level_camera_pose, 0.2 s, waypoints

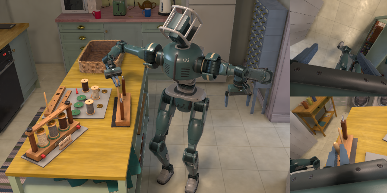R -206 979 1771, 34 52 -78, -91 0 -40, 8. L 496 960 1476, 1 100 -1, -100 1 -2, 110. Base. Camera 1179, -1 52 86, 100 3 0
R449745693534552422409500460008 L624740619501600499400501498110 B500500500

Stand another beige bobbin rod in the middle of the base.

R455745690542552426413500450000
